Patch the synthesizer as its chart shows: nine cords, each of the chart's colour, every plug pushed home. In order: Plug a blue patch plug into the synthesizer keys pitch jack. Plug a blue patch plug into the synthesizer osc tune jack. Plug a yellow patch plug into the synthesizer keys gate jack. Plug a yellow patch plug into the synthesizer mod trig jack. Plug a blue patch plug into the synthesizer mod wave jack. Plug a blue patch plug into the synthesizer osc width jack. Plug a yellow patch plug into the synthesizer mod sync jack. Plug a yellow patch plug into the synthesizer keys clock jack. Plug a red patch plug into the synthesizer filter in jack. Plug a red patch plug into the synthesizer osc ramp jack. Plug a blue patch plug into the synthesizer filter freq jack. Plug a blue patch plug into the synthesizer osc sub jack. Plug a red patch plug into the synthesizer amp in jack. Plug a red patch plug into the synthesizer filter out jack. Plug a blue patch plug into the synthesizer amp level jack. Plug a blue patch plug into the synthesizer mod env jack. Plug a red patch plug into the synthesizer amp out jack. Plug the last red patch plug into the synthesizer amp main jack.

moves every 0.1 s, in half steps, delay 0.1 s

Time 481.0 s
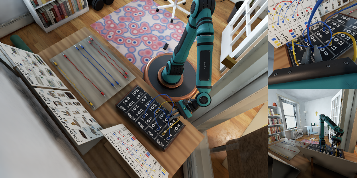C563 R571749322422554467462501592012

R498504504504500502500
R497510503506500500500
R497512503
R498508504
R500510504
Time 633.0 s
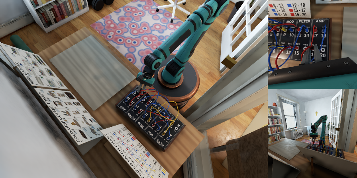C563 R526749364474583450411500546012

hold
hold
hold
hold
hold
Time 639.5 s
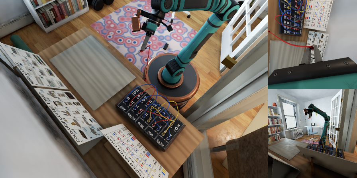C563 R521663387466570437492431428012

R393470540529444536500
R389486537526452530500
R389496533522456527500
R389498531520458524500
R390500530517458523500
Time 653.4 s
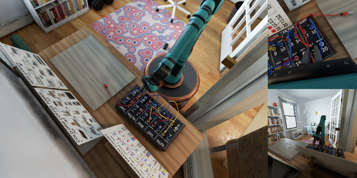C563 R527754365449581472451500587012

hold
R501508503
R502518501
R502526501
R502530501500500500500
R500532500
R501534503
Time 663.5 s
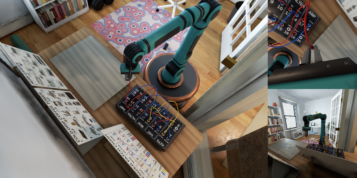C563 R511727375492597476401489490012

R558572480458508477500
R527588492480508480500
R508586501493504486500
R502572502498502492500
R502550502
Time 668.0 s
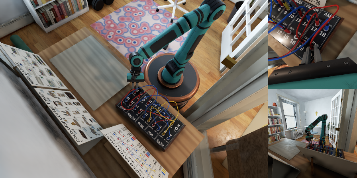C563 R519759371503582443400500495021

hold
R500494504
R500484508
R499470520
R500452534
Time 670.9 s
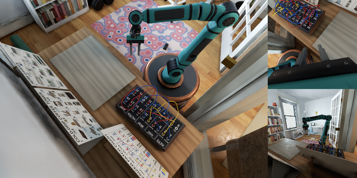C563 R517722422503582443400501495038

hold
hold
hold
hold
hold
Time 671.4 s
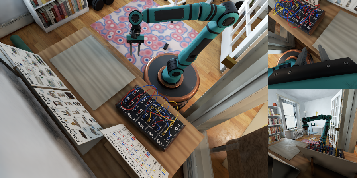C563 R517722422503582443400501495038

hold
hold
hold
hold
hold
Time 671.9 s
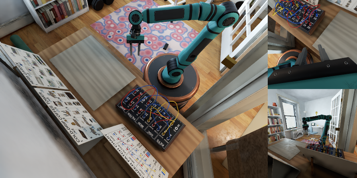C563 R517722422503582443400501495038

done
